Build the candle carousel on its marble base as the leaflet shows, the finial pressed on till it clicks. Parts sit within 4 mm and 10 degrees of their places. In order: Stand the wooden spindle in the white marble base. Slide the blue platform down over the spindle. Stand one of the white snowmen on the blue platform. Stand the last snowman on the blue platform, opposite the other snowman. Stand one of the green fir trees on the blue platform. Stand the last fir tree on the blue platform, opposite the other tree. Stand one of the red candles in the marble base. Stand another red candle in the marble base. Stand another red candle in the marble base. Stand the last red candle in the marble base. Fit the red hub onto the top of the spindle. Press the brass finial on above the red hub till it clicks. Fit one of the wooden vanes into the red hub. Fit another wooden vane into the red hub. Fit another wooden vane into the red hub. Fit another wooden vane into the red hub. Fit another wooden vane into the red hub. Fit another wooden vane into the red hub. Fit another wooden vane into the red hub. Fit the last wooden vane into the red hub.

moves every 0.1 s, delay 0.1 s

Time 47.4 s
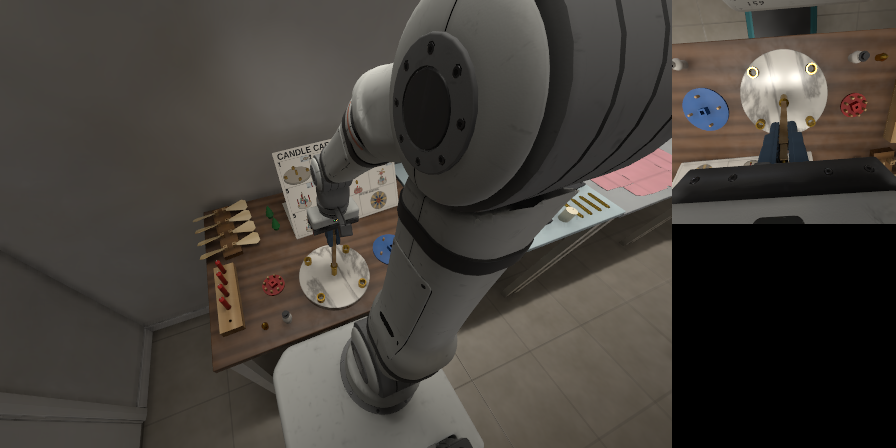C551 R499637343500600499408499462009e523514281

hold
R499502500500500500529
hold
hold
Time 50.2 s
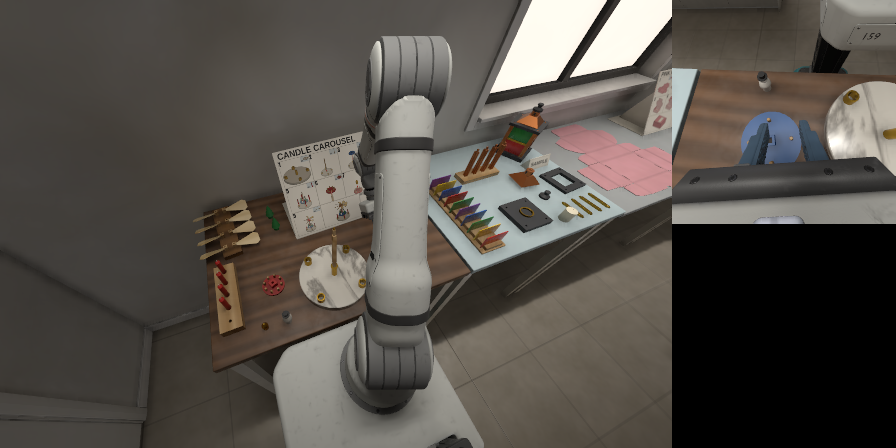C551 R542659363531578447413501450038e524537340

R508523503494498496500
R503515500
R501508500
R500503500500500500500
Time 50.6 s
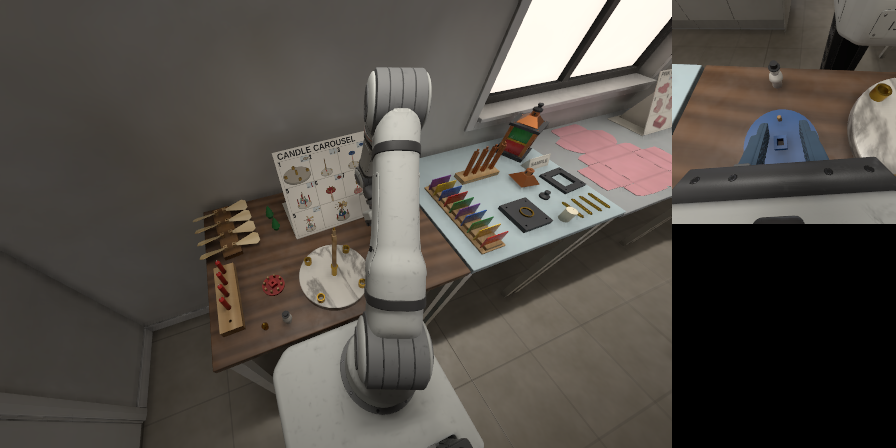C551 R547670365537571439414500448038e525549351

R500500500
hold
hold
hold
R502510503
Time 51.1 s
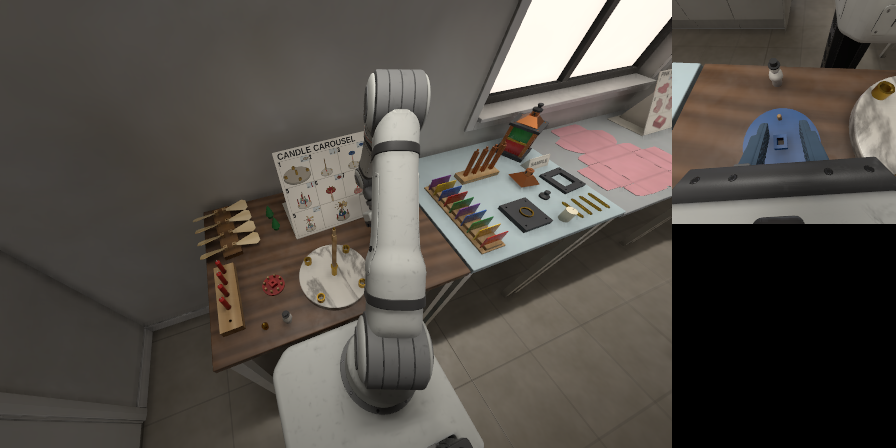C551 R547670365537571439414500448038e525549352

R504520506500499501500
R504521506
R502515502
R500508499
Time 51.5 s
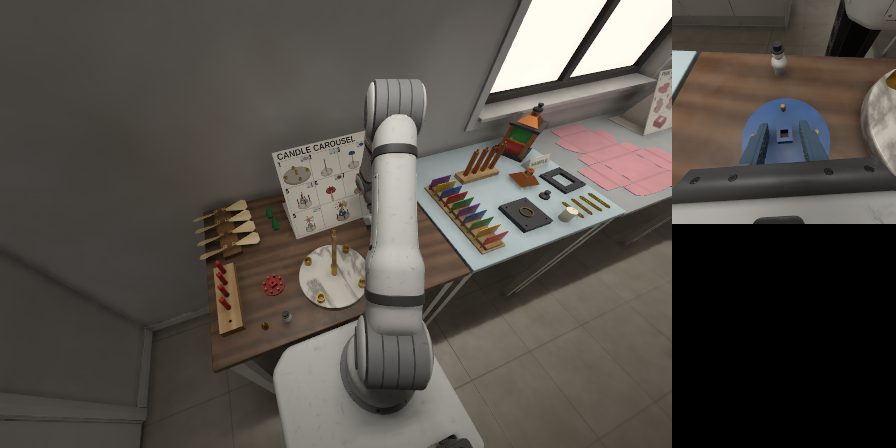C551 R548678367536571439415499448038e526554356

hold
R500500500
hold
R500500500500500500473
R500500500
hold
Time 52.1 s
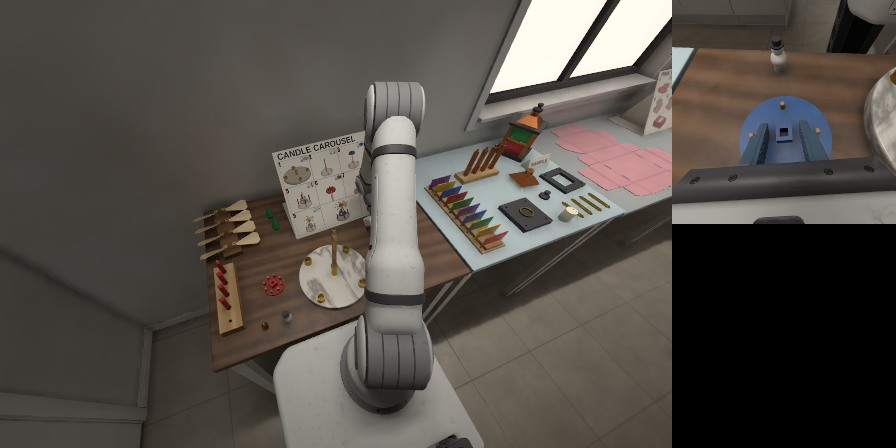C551 R548679367537571440415499448038e526556357

hold
hold
hold
R500499500
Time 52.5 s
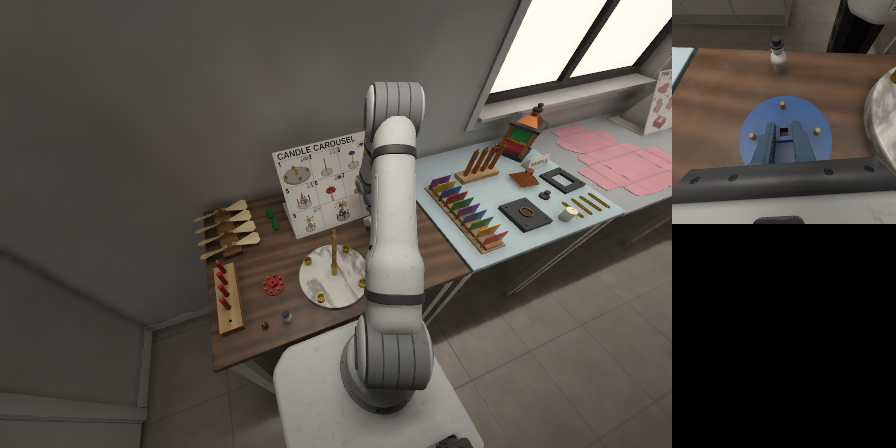C551 R548679367537571440415499448019e526556357

R500494500
R500487500500501500500
R499476499501502500500
R498467498501504500500
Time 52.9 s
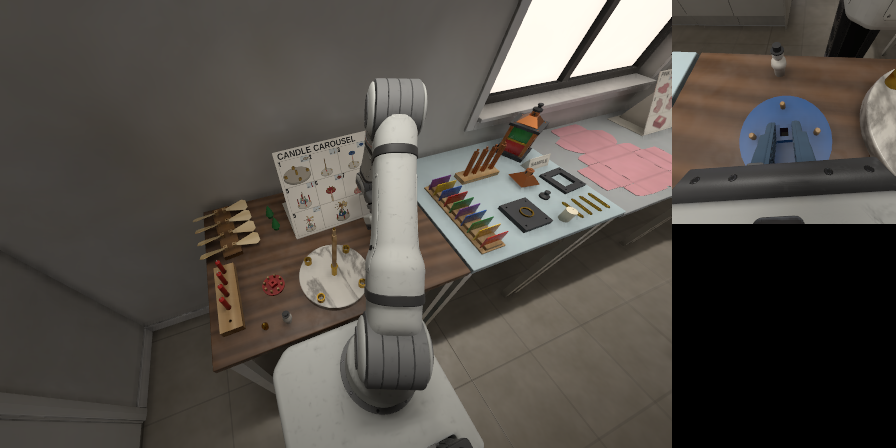C551 R548675367536571439414499449019e526554356

R495454497500506500500
R491445495499507500500
R487441492499508500500
R484441488499508500500
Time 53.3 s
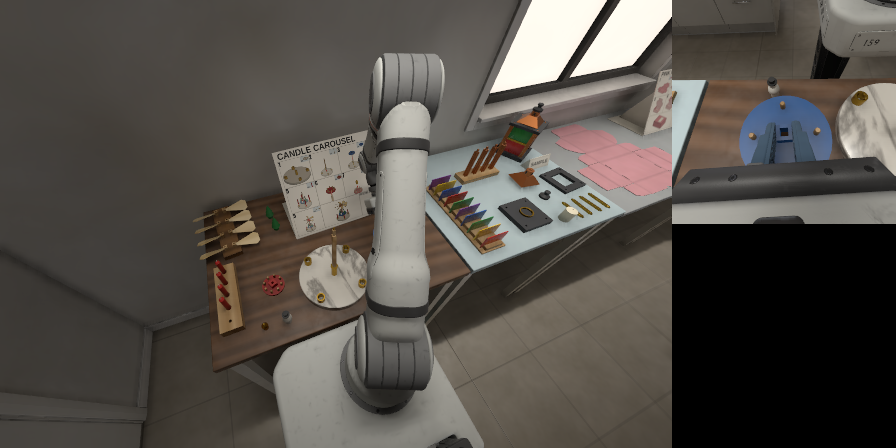C551 R545654366531572437410500456019e526542345

R481444483499507500500
R477447478499505500500
R472450475499503500500
R468454474
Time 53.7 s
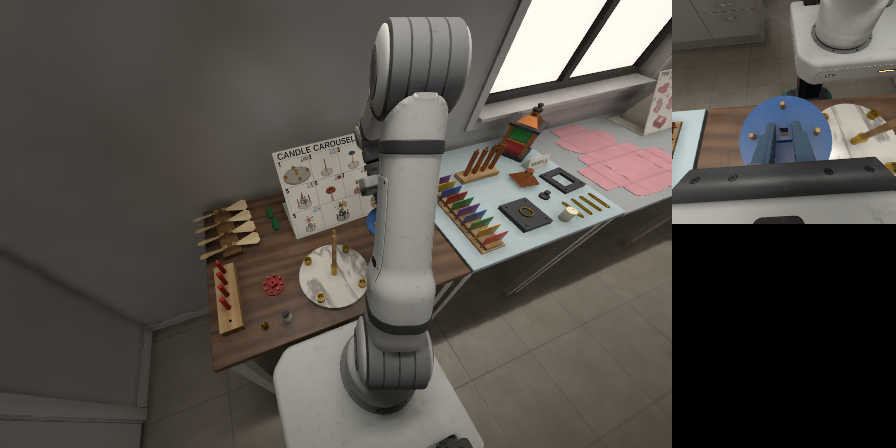C551 R536631358525571435407499464019e524529328

R468461475
R471469478
R476478484
R482485489
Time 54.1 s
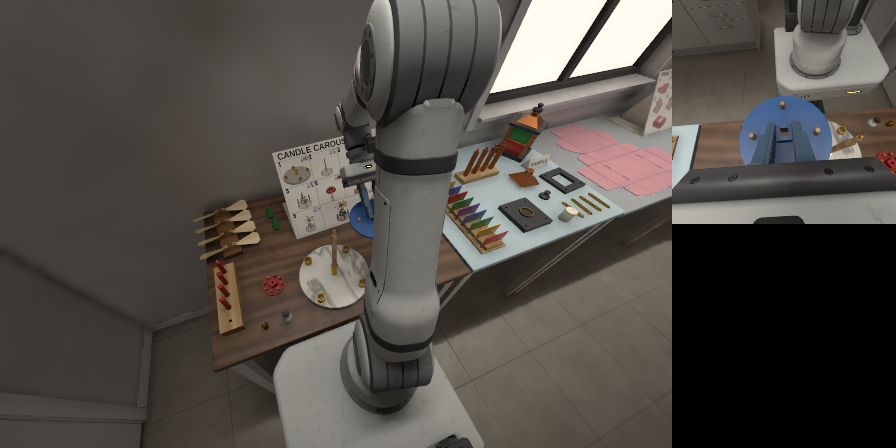C551 R523615348525571434407499464019e520521312

R490493494
hold
R500500500500500500500
hold
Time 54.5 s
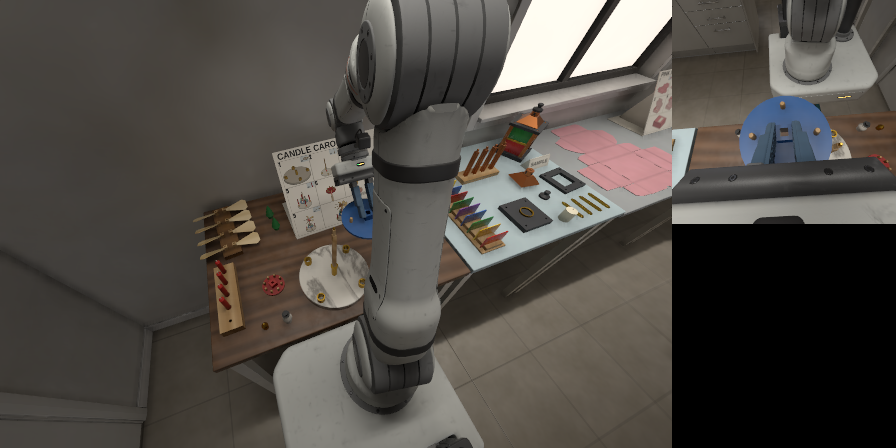C551 R520612345524571434406499465019e519519307

R499500500
R491501498
R481501497500499500500
R471502495500498500500
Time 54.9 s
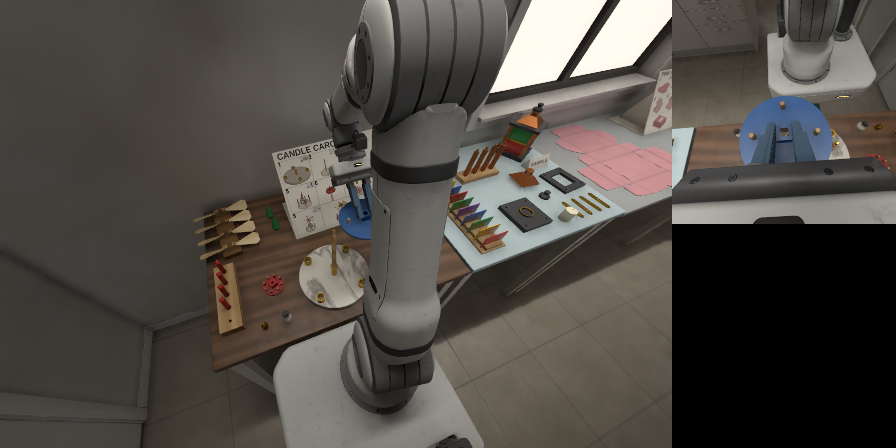C551 R517612345525571434407499464019e518519307

R466503494500498500500
R469503494500499501500
R475503496500499501500
R483503497
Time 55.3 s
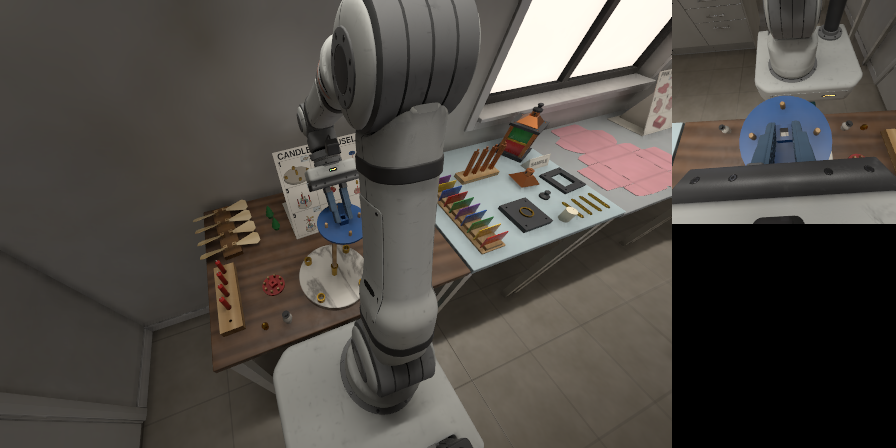C551 R504614342527571435408499462019e514520307

R490504498
R496504499
R499505500
R500509500
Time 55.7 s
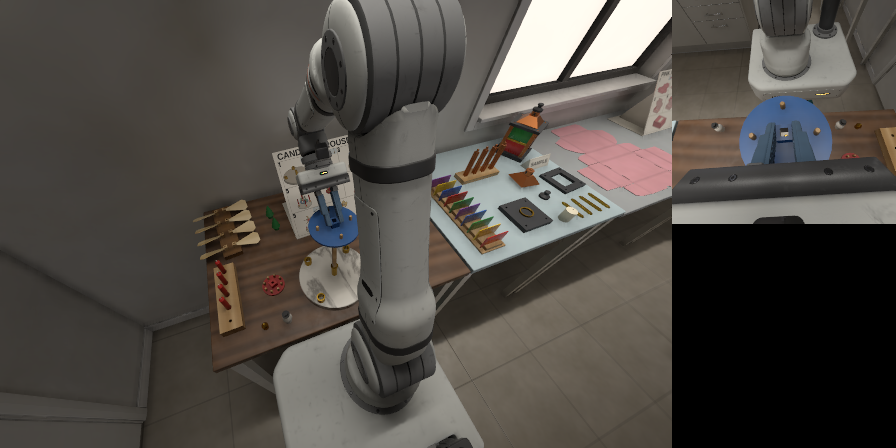C551 R500615342527571435408499461019e512520308

R500513500
R500514500
R500513500
R500509500
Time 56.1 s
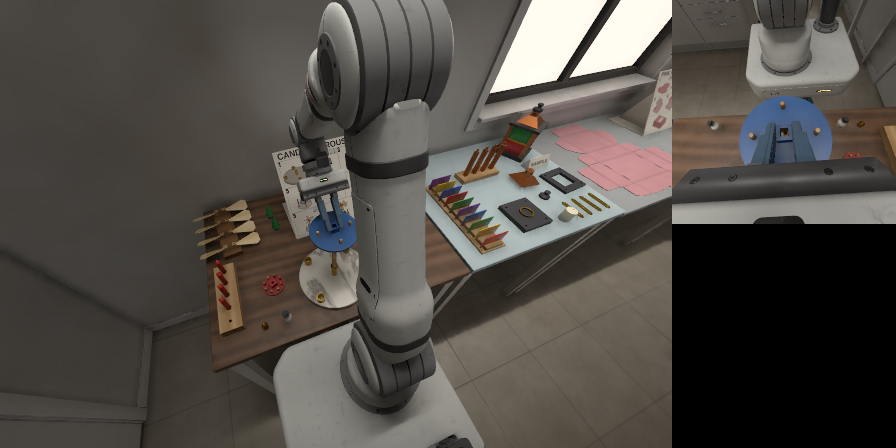C551 R500621342527571435408499461019e511521311

R500506501
R500507500
R500510500
R499519500500499500500
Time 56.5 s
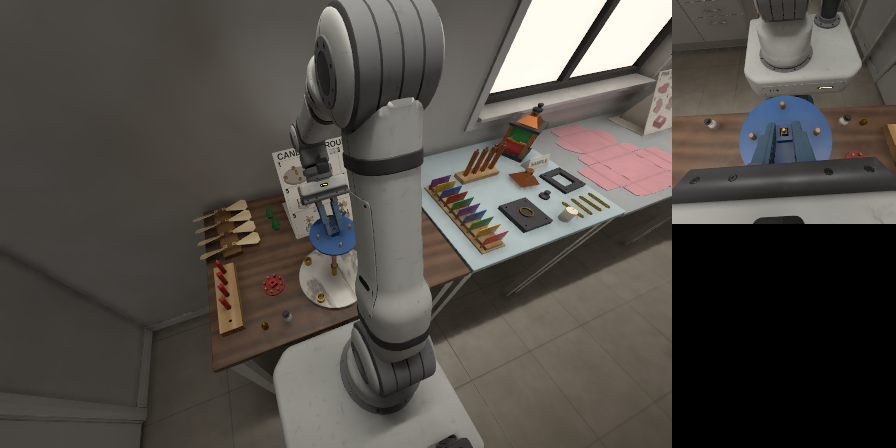C551 R500624342527571435408499461019e510522313

R499529500
R499534500
R500536501
R500537500500501500500
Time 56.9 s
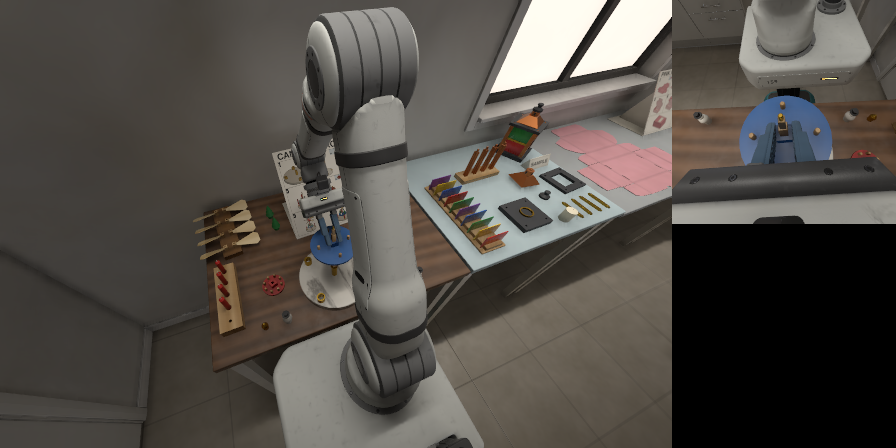C551 R500637342527571435408499461019e507526320

R500536500500502500500
R499533500
R499529500501501501500
R499524501501501501500
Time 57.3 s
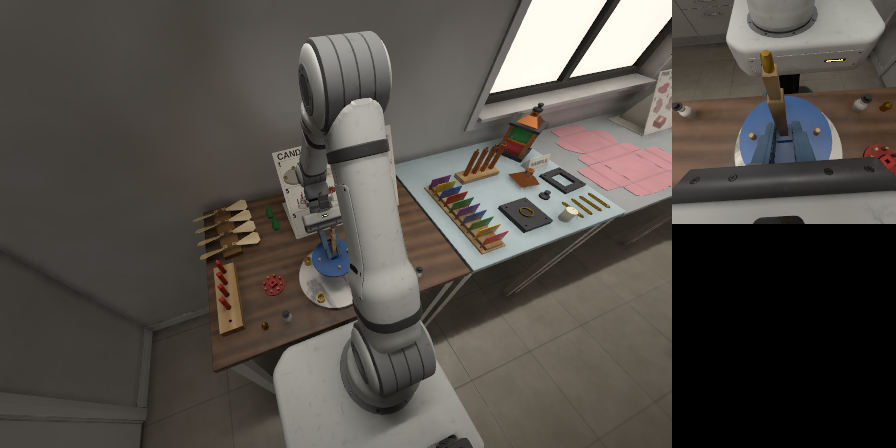C551 R500652342526570434407499462019e503533331

R500520501
R499515501501501500500
R499511501
R499506501
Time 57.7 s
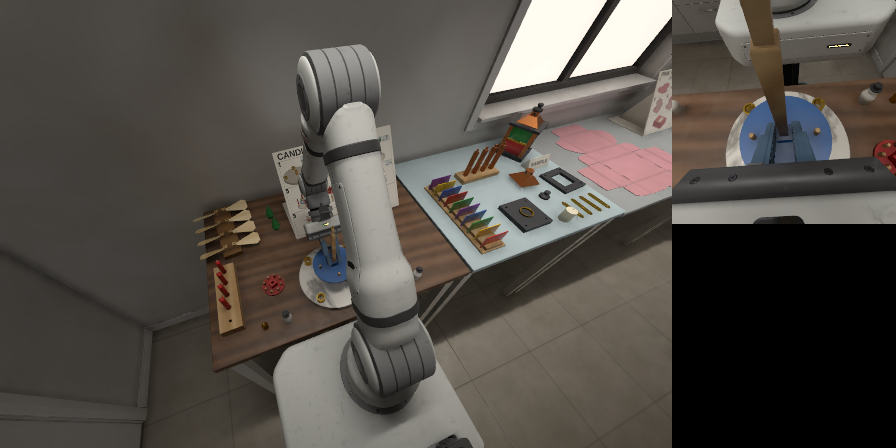C551 R500660341525571434407499464019e502538336

R499502502
hold
hold
R499501502501500501525
hold
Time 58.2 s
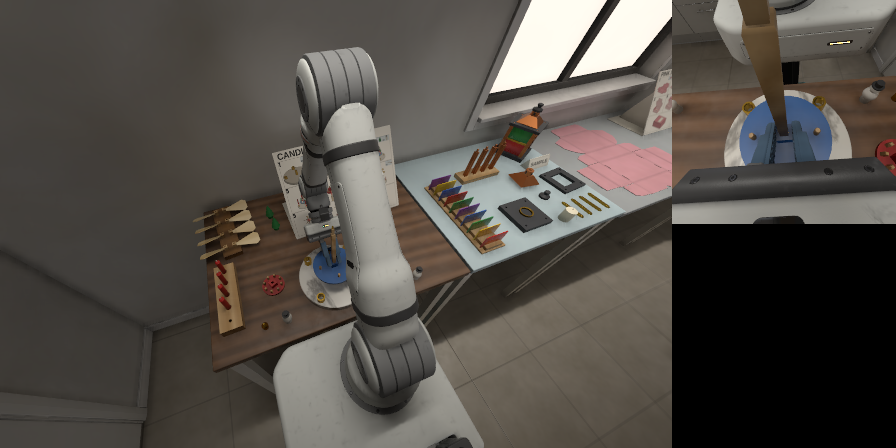C551 R500661342525570434407499464019e501539338

hold
hold
hold
hold
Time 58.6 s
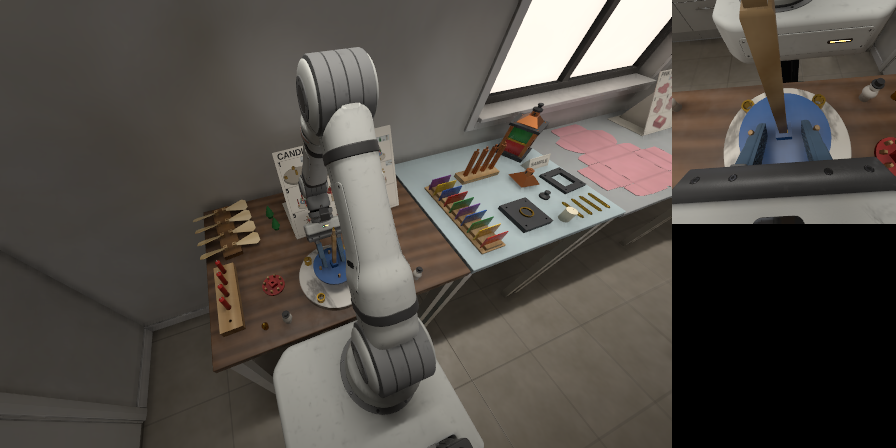C551 R499662342525571434407499464044e501539337

R499495504
R496487510
R494482515
R494482517
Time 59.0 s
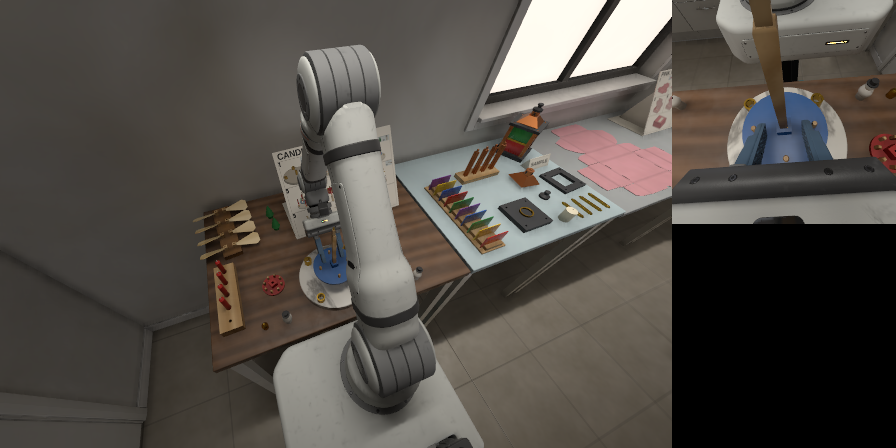C551 R498658345525571435407499464044e502538336

R503484517502498504500
R518487518505493512500
R534489517509489519500
R545492516511487522500
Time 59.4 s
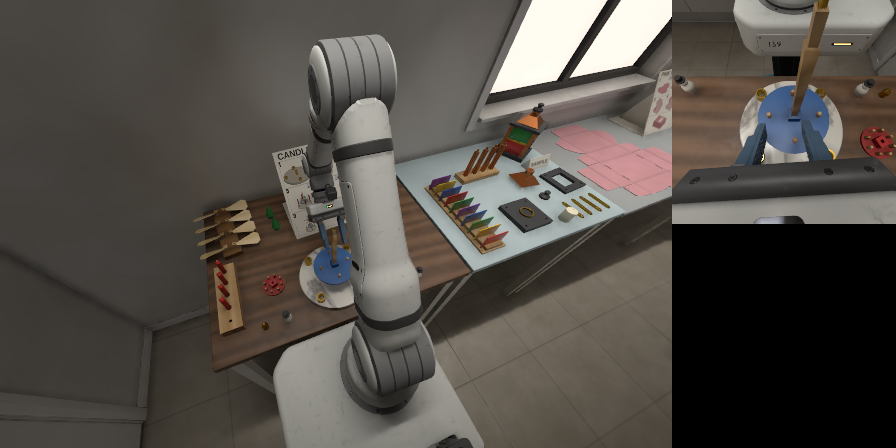C551 R502652353520577440410490457044e506534333

R550495511513486522500
R552498506514485521500
R551502498514484519500
R549508491515483518500
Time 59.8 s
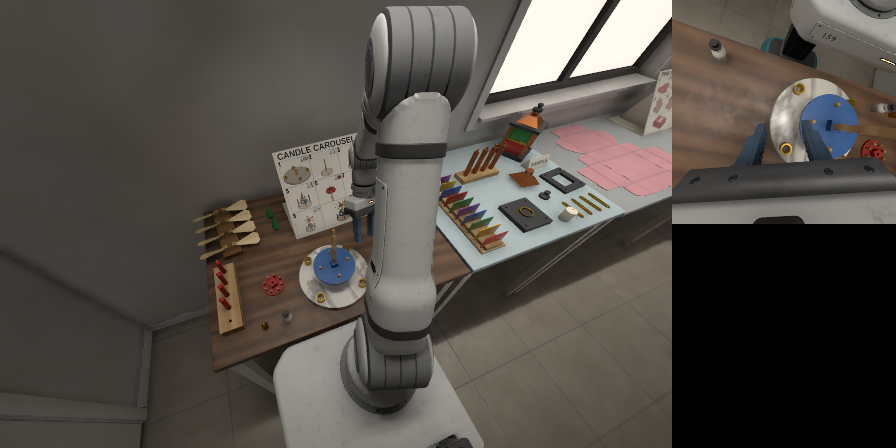C551 R524650357502591459428473436044e522526323

R546513485516483518500
R544516481517483517500
R542518479518483515500
R539519479518483514500
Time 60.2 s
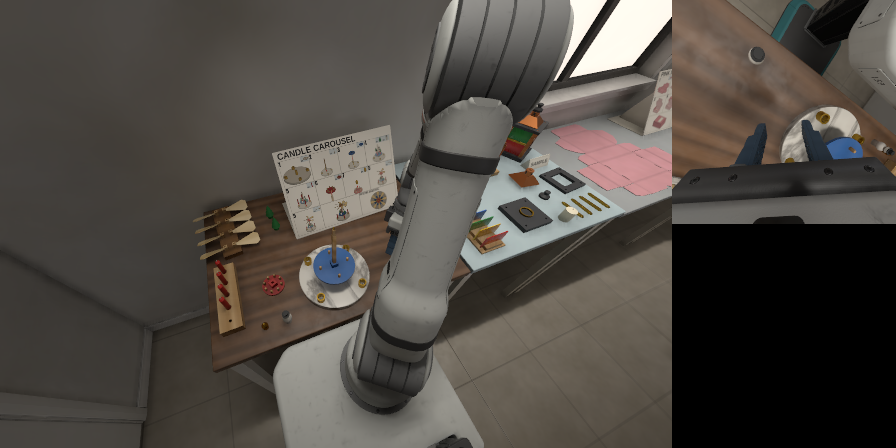C551 R544656351485597481454476415044e535522313

R536518481518484512500
R532517485517486510500
R524513490514488508500
R515509495510491505500
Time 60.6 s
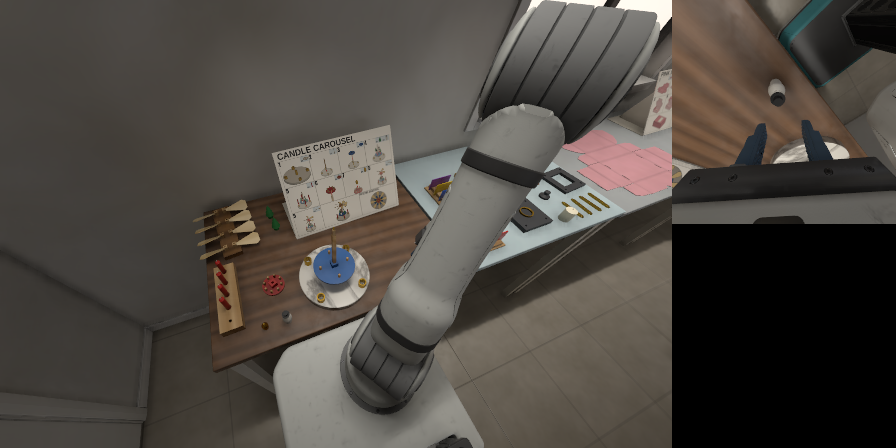C551 R559663344470595501477493403044e550523310

R508505498506494503500
R503502499503498501500
hold
hold
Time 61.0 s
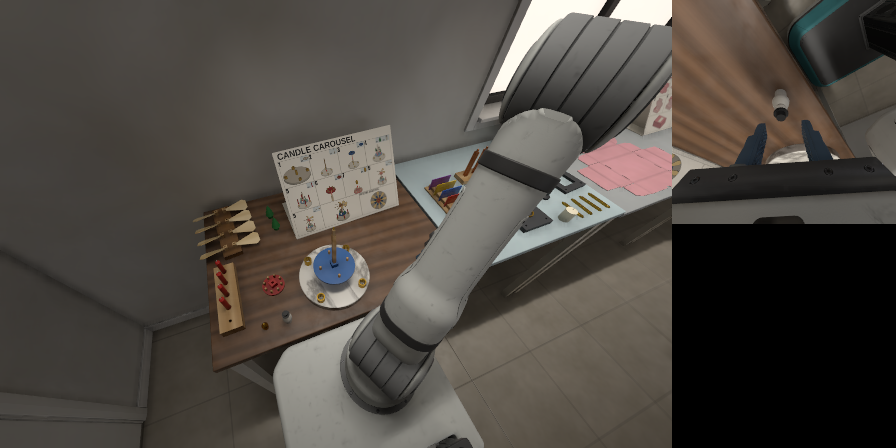C551 R562665343466594506484500401044e556525310

R501512502500499499500
R503524503
R503527502
R501523501
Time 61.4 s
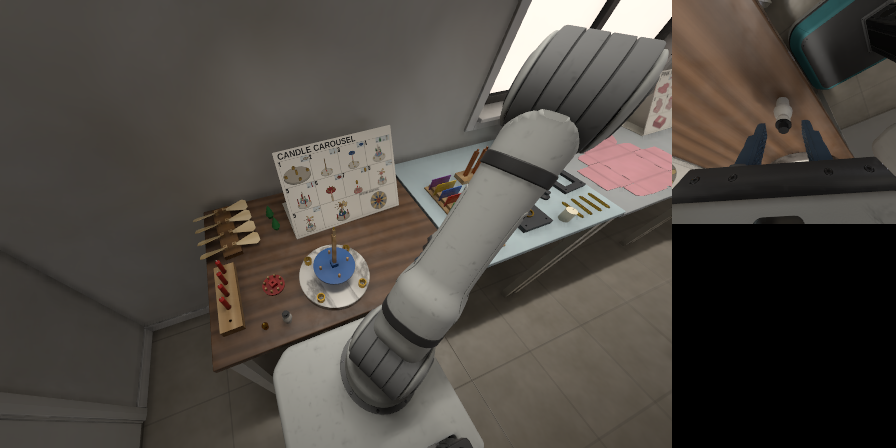C551 R563672343466594506484500401044e559528314

R500517500
R500513500
R500507500
hold
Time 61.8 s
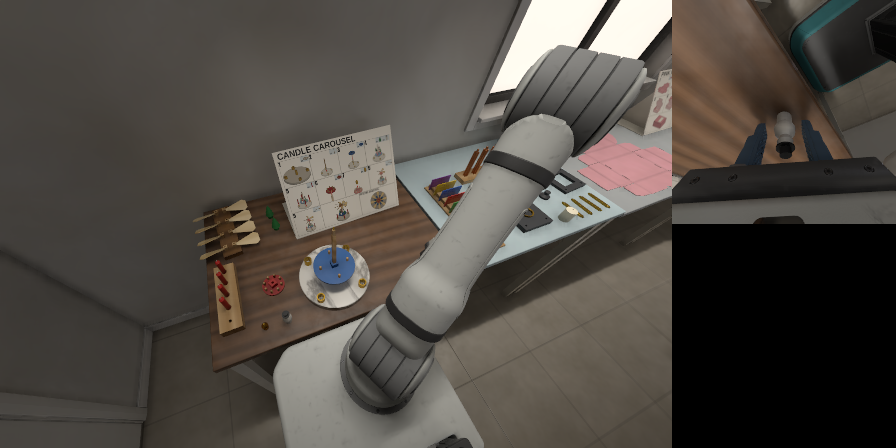C551 R563679343467594506484500401044e565534320

hold
R500500500500500500478
hold
hold
hold
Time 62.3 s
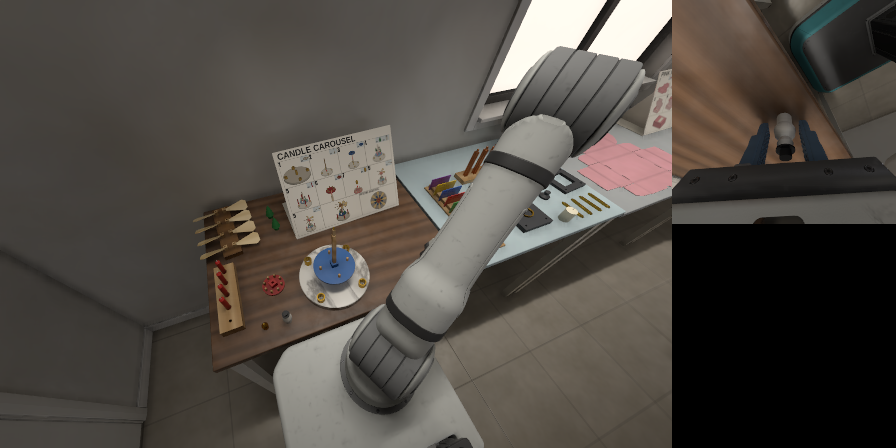C551 R563679343467594506484500401033e565534321

R500499500500500500493
hold
hold
R500495499
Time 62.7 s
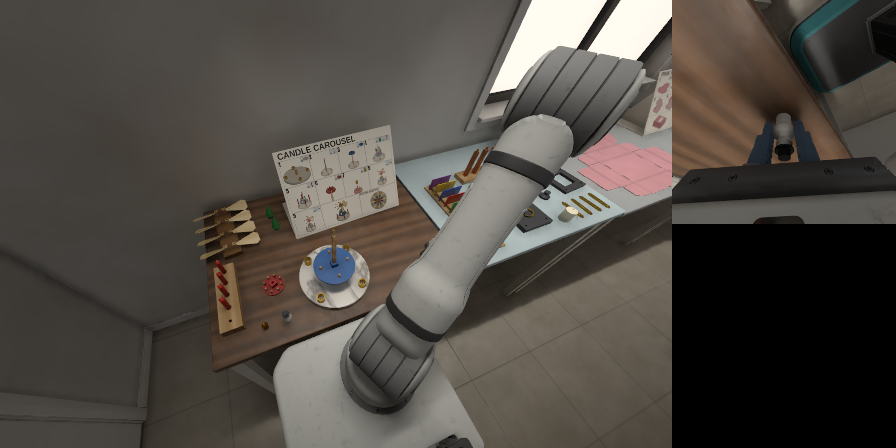C551 R563679343467594506484500401025e565534320

R498489501
R488484508500502500500
R476483517500503500500
R465484525500503500500
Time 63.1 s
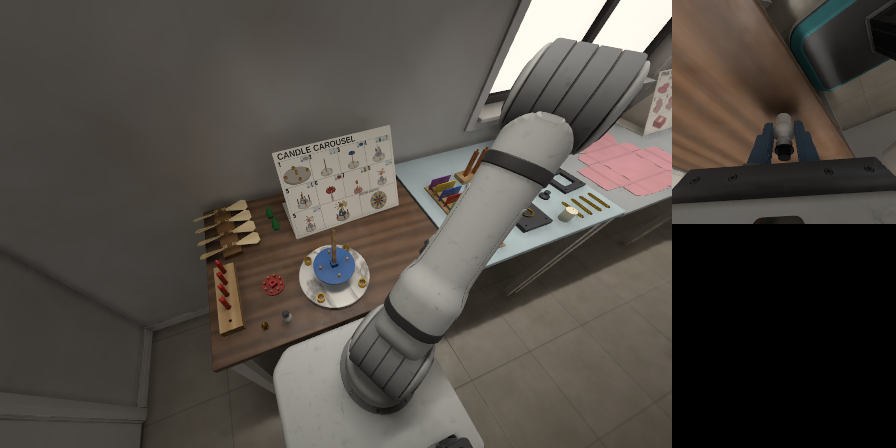C551 R561675345467594506483501401025e561531319

R458485530500503500500
R455486533500504501500
R454488534500504501500
R455490534500504501500
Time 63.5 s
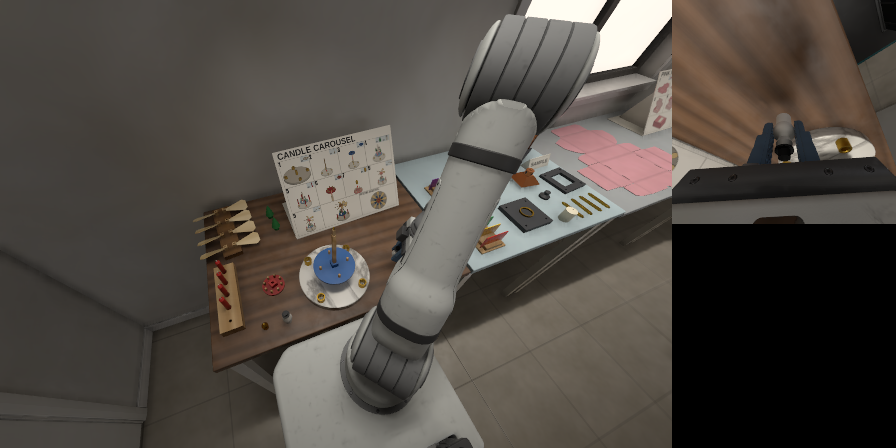C551 R544668357468594507478500402025e547527320

R457492534501504501500
R461495531501504501500
R467497527500503501500
R475498521
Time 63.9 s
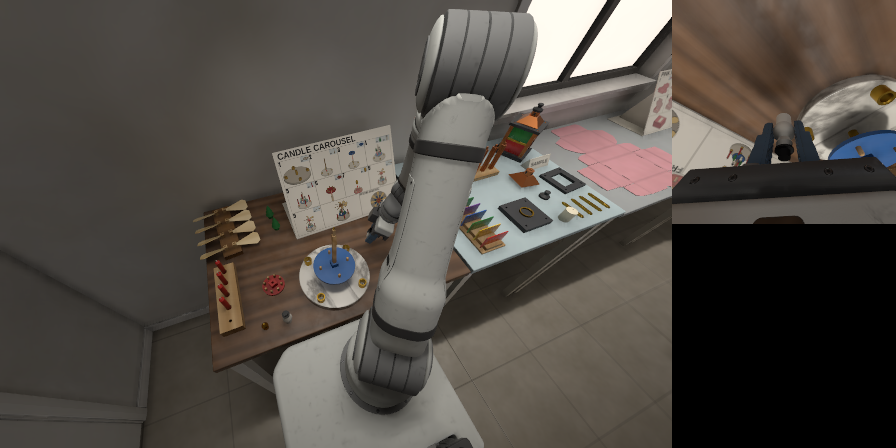C551 R525665371468594509473500404025e535527324

R483499514
R491499507
hold
hold
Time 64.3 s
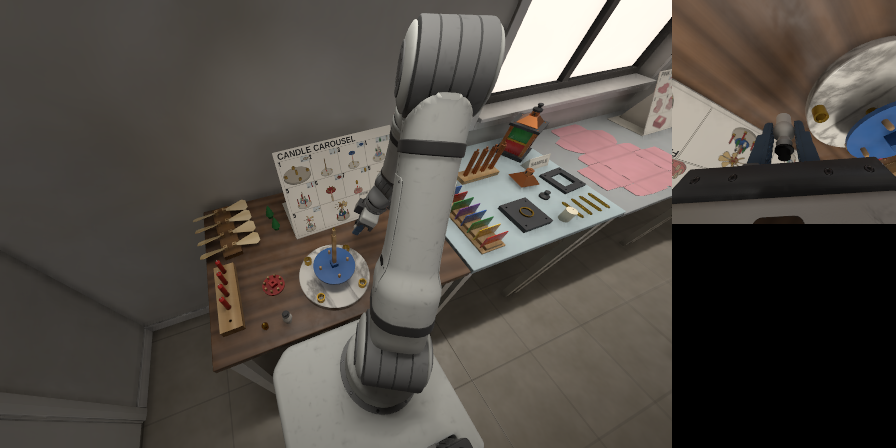C551 R517665377467594509472500404025e531528326

hold
hold
hold
B494500500
B483500500
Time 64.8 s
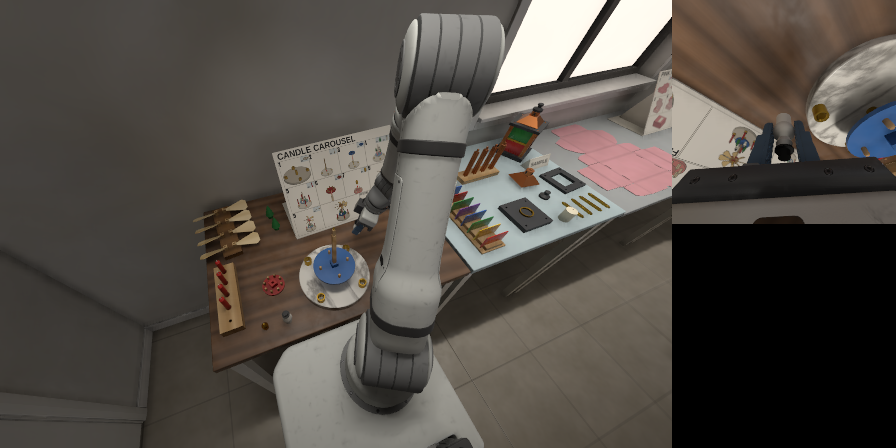C551 R517665377467594510472500404025e531528326

B472500500
R501499498501500500500 B462500500
B455500500
B452500500
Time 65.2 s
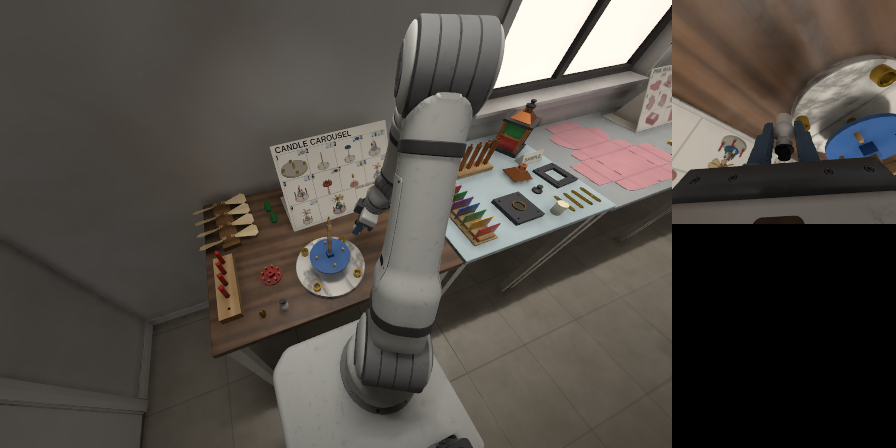C551 R517665377467594510472500404025e531528326

R500499500 B452500500
B454500500
B459500500
R500500500 B468500500
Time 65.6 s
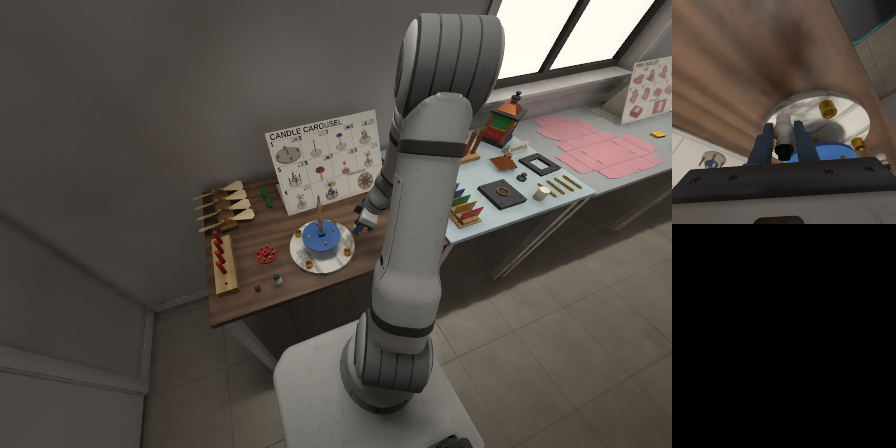C551 R517665377467594510472500404025e531528326

B480500500
hold
hold
R497499500
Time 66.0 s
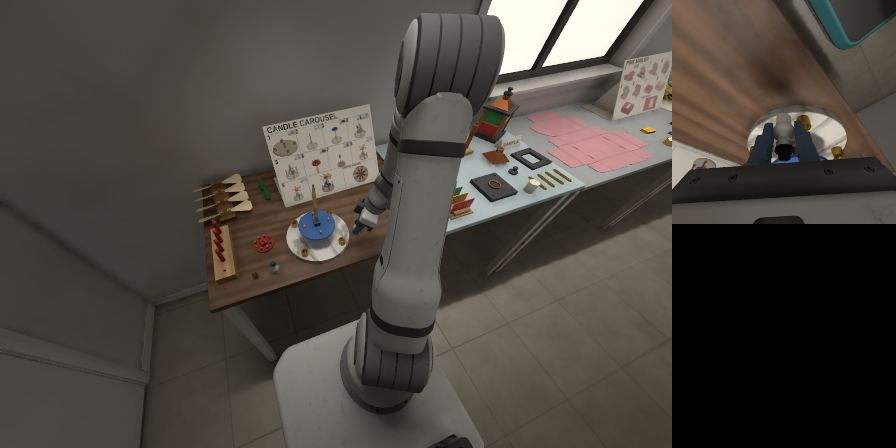C551 R517664377467594510472500404025e531528327

R486494497500503500500
R471488495500506501500
R458484494500507501500
R452481493500506501500
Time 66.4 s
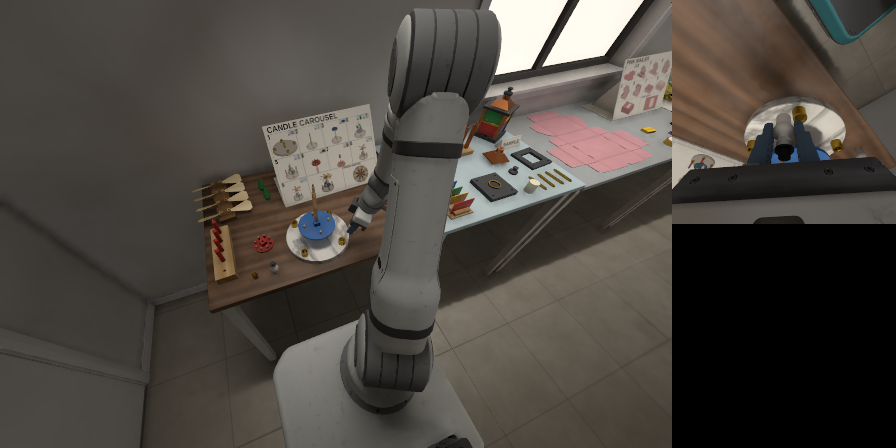C551 R511662376468594511467500406025e527526323

R455482493500505501500
R461485494500504501500
R470490497
R479494498
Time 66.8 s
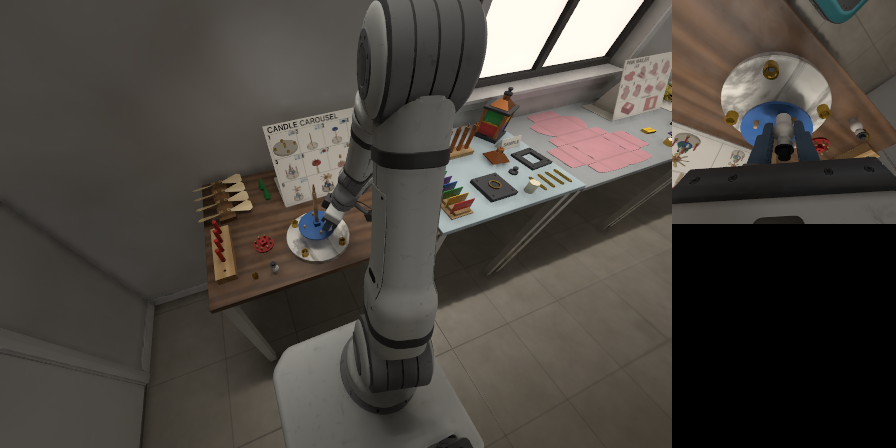C551 R492655373468594514460500409025e519522314

R489497499
hold
R500500500
hold
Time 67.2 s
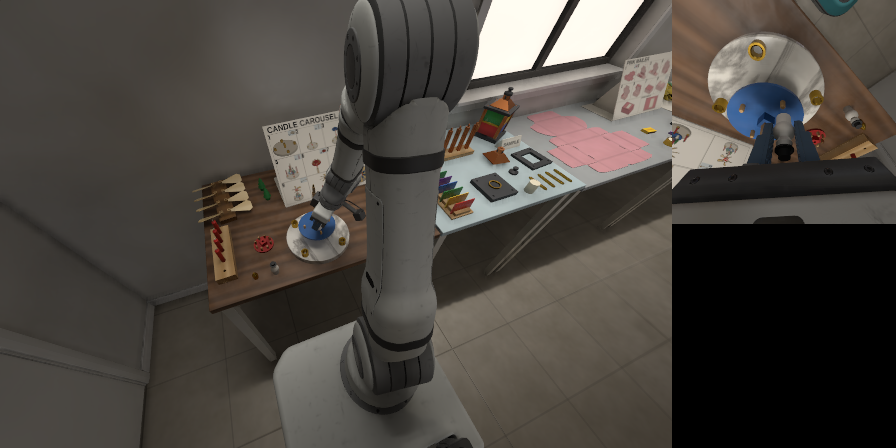C551 R486653373468594514459500409025e517521313

R501501500
R503505498
R505509497501500499500
R504508498
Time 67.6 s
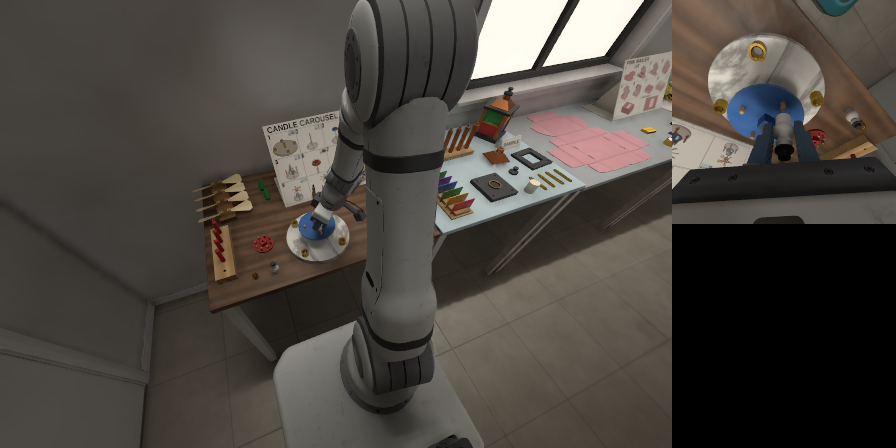C551 R487654372468594514459500409025e517522314

R502506499
R500505500
R500506500
R500507500
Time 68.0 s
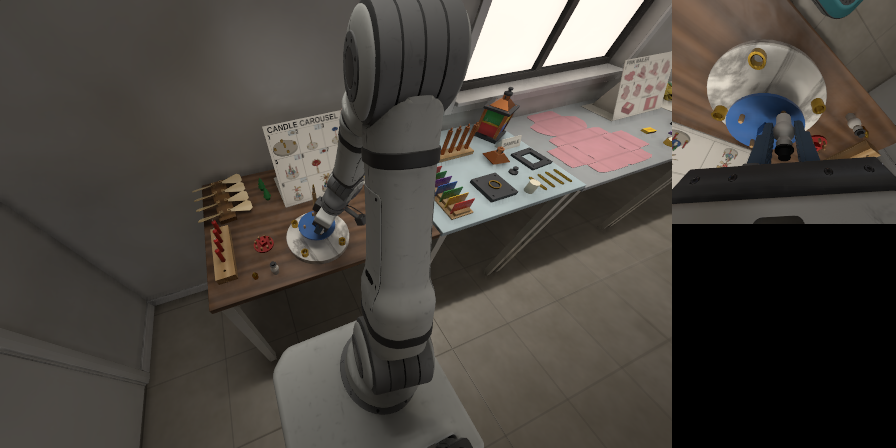C551 R488657372469594515459501409025e516523316

R500508500
R500505500
hold
hold
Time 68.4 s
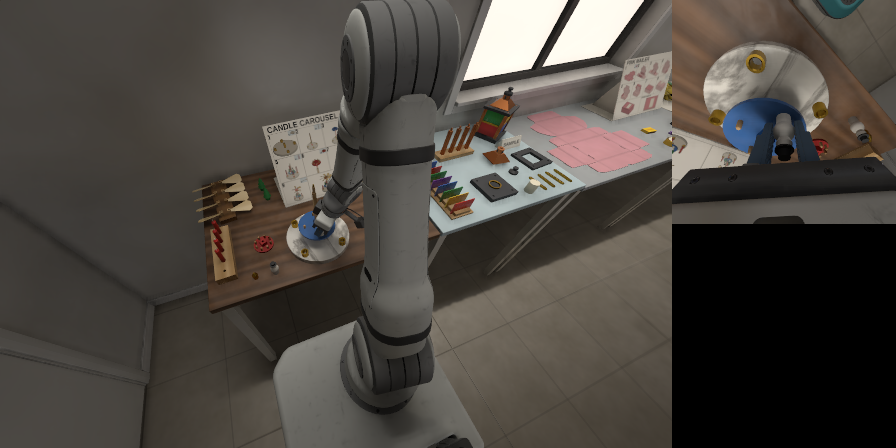C551 R488660372469594515459501409025e516524318

hold
R500500500500500500519
hold
hold
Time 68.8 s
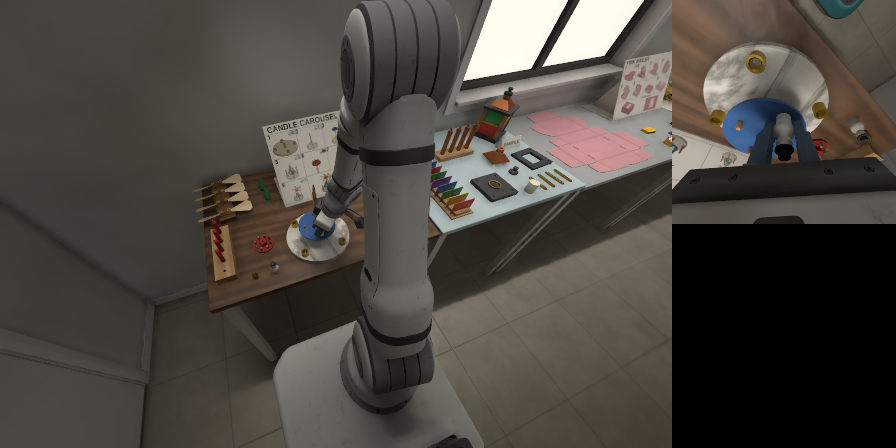C551 R488660372469594515459501409025e516524318

hold
hold
hold
R500495500
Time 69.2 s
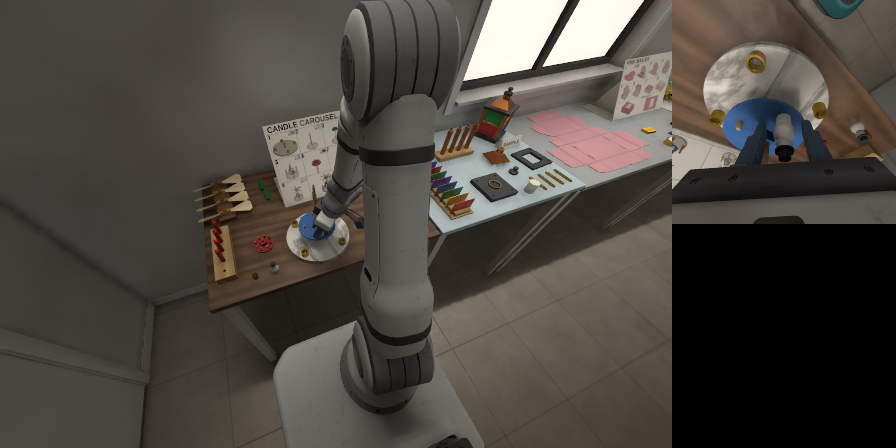C551 R488660372469594515459501409044e516524318

R500485500
R500477500
R501475500
R500477493496503498500
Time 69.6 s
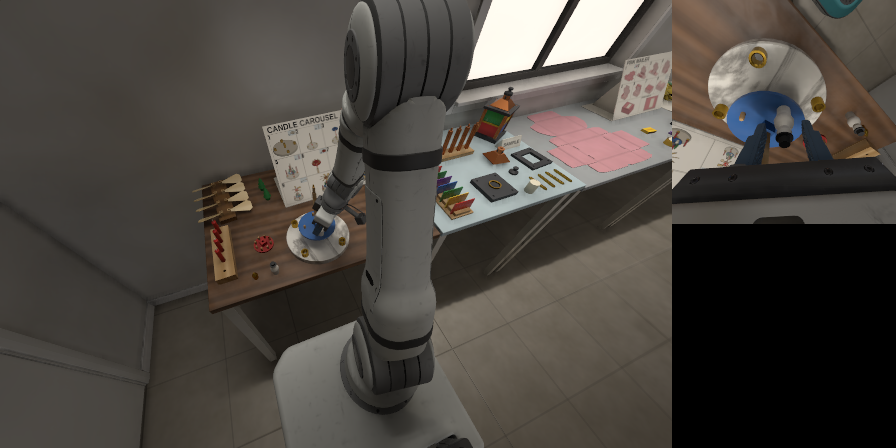C551 R488655372468594515459501409044e517521313

R499478482489507494500
R496480471484511491500
R491484462482514489500
R484492460481516487500
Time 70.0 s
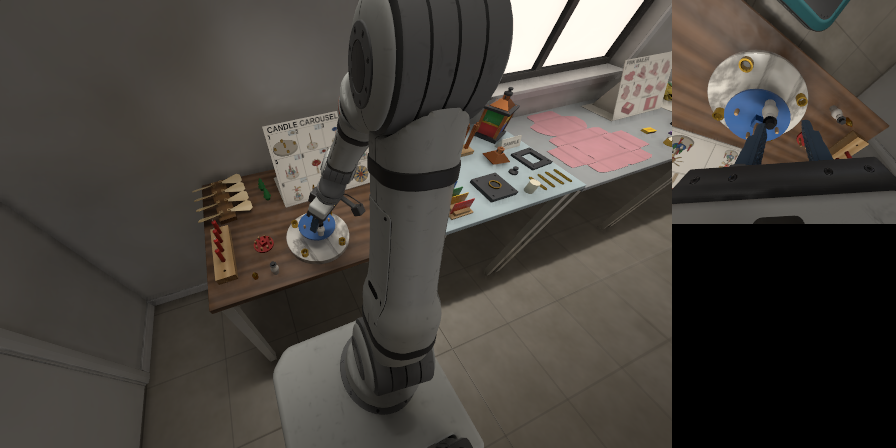C551 R487645365476597505451492413044e517518303

R474502466481516485500
R466514475481516484500
R461523483482516484500
R459528489483515484500
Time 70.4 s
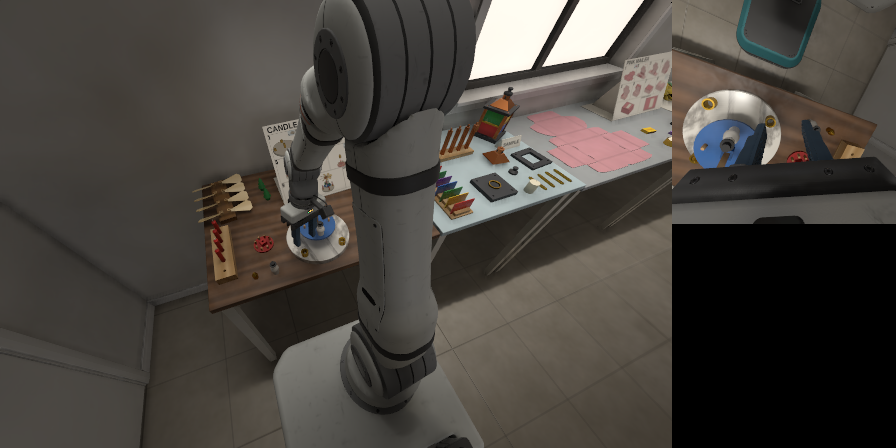C551 R477645350496598481429484431044e509519305

R458530493484515483500
R461529495486514483500
R468526496488512485500
R477520497491509488500
